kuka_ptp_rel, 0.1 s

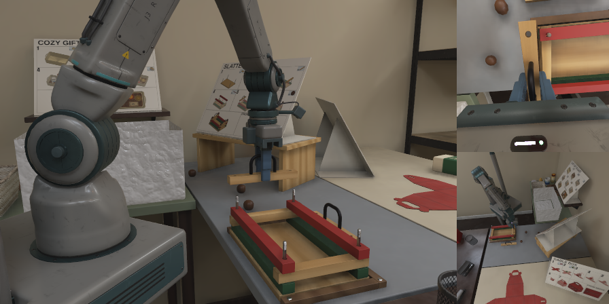R joints 60 25 44 122 -26 43 -135, 439 -158 130, 0 0 -100, -70 -72 0, 21. Torso joints 605. Base. Camera -311 -479 350, 86 47 -20, 48 -88 -2

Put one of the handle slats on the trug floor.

PTP_REL {A1 0.68, A2 -0.23, A3 0.05, A4 0.46, A5 0.07, A6 -0.29, A7 -0.55}
GRIP(0.2)
